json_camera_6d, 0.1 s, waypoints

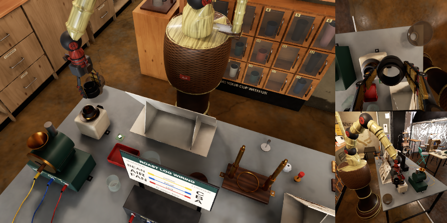R -377 -110 1189, 3 63 78, 44 -71 55, 80. Camera 1062, -2 -62 -78
{"arm": {"position": [-0.377, -0.110, 1.189], "rotation": [-0.895, -0.326, 0.303, 0.444, -0.707, 0.551], "gripper": 0.080}}

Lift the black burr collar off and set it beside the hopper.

{"arm": {"position": [-0.369, -0.117, 1.262], "rotation": [-0.411, -0.706, 0.577, 0.911, -0.343, 0.228], "gripper": 0.075}}
